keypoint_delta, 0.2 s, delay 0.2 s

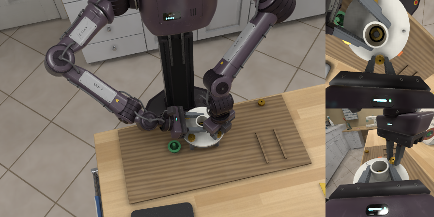R 41 1254 708, 93 34 13, 14 0 -99, 50. L 97 1263 665, 0 100 0, 76 0 65, 26. Base. Camera 1366, -7 85 52, 100 8 0

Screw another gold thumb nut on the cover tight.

R500500499500500492499499512 L500499501512499510488499492 B500500500
